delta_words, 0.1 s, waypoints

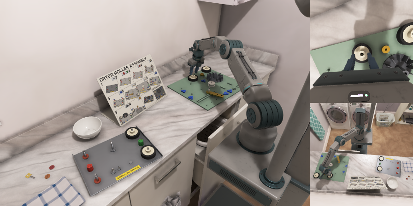R 258 751 1411, -9 98 18, 87 -1 49, 37. Base. Camera 821, -2 59 81, 100 4 0

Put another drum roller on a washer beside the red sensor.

R down 11 away 1 tipnear 1 B501500500
